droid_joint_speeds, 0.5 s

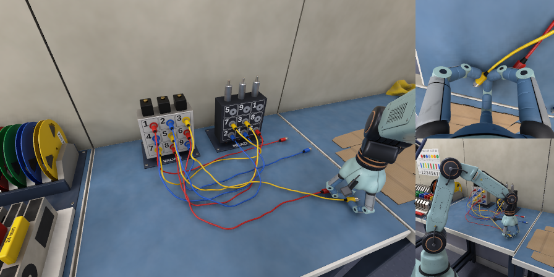R joints 45 5 113 8 53 -39, 283 -290 -2, -2 -4 -100, 98 -18 -2, 8, tips 0 -15 132, 9 7 130, -4 8 129. Torso joints 107. Base. Head -18 38. Camera 76 183 488, 75 -24 -62, -31 -95 0

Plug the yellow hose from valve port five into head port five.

[-0.10, -0.19, -0.11, -0.04, 0.19, -0.17, 1.00, 0.000, -0.014, 0.013, 0.019, 0.011, 0.020, -0.017, 0.009, 0.019, 0.000, 0.000, 0.000, 0.000, 0.00, 0.00]
